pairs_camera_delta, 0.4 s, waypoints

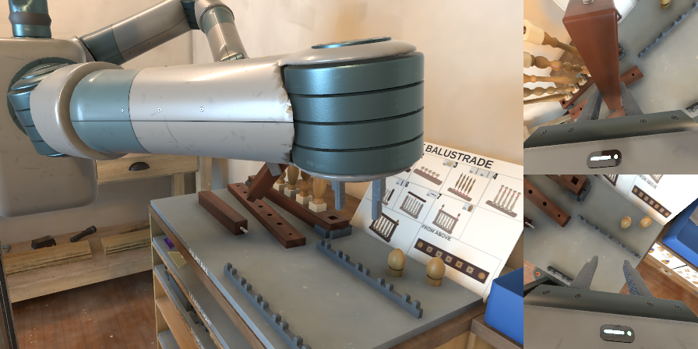R 180 60 754, 12 86 49, 82 20 -54, 60. L 34 -26 1006, 34 72 60, -2 64 -77, 40. Base. Camera 497, 3 -95 -30

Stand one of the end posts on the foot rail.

L: position x=+104 y=-18 z=+13 rotation rx=-3.5 ry=-5.5 rz=-27.9 grip=-14 | base forward=+0 left=+0 turn_left=+0.0
